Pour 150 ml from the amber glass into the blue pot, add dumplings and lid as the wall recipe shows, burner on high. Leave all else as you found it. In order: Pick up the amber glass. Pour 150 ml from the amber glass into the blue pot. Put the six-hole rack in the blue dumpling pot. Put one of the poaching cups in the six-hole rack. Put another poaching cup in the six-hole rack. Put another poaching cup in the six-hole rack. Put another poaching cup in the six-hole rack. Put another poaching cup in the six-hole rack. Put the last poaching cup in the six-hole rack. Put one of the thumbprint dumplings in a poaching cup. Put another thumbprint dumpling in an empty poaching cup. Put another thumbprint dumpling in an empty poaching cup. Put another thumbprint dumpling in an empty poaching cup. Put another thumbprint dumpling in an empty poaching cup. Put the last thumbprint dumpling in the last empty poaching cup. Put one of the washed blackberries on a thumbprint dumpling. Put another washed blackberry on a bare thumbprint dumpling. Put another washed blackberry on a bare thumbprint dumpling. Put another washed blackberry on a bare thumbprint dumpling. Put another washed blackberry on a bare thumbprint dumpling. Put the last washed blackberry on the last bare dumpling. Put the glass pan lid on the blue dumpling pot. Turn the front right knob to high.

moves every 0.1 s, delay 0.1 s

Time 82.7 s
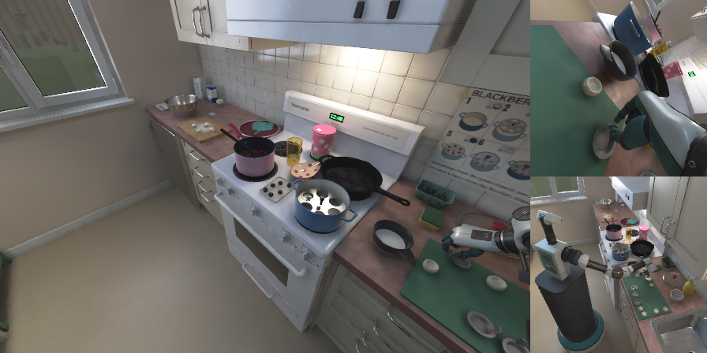C538 R651652342516597520423500564003t515534624i516559625m506544574r490540566l478539559e608594263 E502538

Rt500503500i501496500
Ri501496500
Rt500503500i500496500
Rt500503500i500496500
Rt500503501
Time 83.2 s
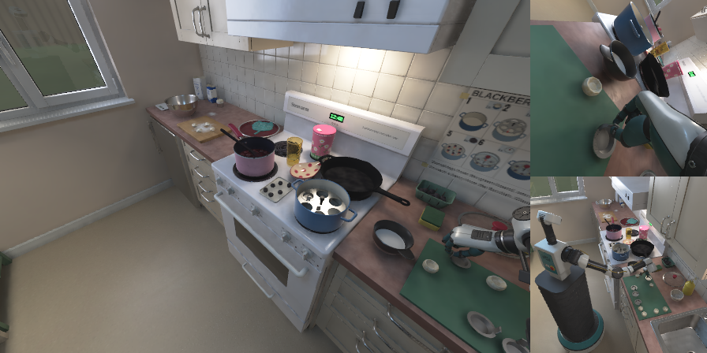C538 R651652342516597520423500564000t515537624i517554626m506544574r490540566l478539559e608594263 E502538

Rt500502499i501497498
Rt500506498i501493497m500500497r500500497l501501498
hold
Rt500507498i501493498m500500497r500500497l501501497
Rm500500497r500500497
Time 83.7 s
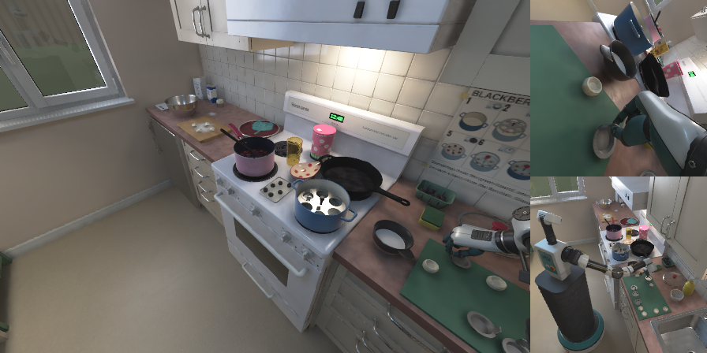C538 R651652342516597520423500564000t515538624i517552625m506544572r490540563l479540557e608594263 E502538

Rt501507498m500500497l500500498
Rm500500497r500500497l500500498
hold
Rm500500497r500501498l500501498
hold
